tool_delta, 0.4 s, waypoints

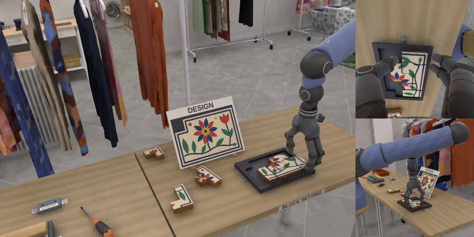R 412 702 928, -2 100 0, 38 1 -93, 82, tips 0 -53 177, 15 51 178, -15 51 178. Base. Camera 764, -4 48 88, 100 8 0

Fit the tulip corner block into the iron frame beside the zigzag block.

R463491480500500492501t500500500i500500500m500500500 B500500500
